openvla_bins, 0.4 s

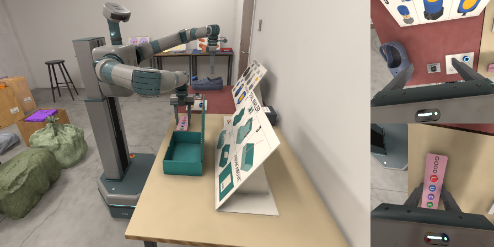R -11 -3 1158, 4 89 46, 99 3 -14, 57. L 194 -388 1456, 3 89 46, -10 46 -88, 128. Base. Camera 1367, -4 -89 -46

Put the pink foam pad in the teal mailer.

127 121 124 128 128 128 99 128 128 128 128 128 128 255 128 128 128
